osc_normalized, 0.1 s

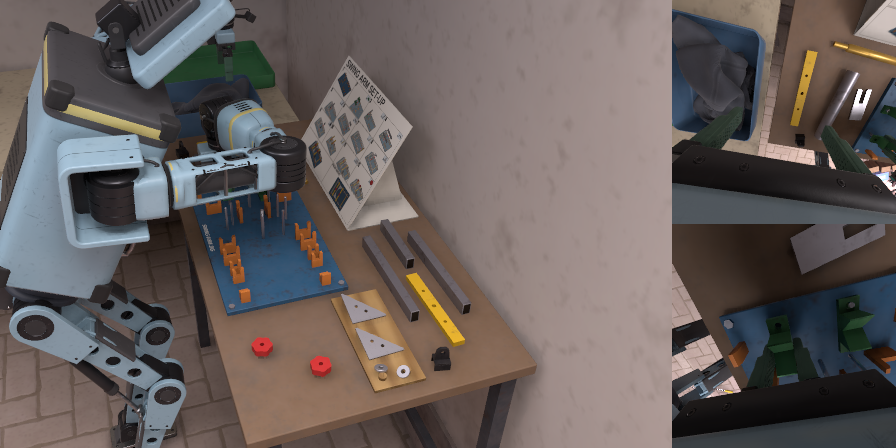R 318 99 48, -1 0 -100, 100 0 -1, 26. L 402 447 210, -1 0 -100, -1 -100 0, 110. Base. Camera 92 -1390 1036, 27 76 -60, 95 -32 2

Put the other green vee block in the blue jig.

[0.012, 0.000, 0.000, -0.001, -0.014, 0.016, 1.00, 0.000, 0.000, 0.000, 0.000, 0.000, 0.000, -1.00, 0.000, 0.000, 0.000]
